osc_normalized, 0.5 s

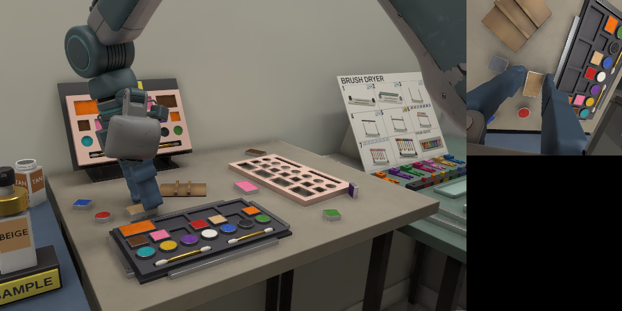R 555 -94 25, -25 -11 -96, -90 40 19, 34. Base. Camera 132 315 291, 51 -80 -31, -84 -55 2

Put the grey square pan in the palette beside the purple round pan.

[0.300, -0.258, 0.049, 0.068, 0.126, -0.264, 0.35, 0.000, 0.000, 0.000]
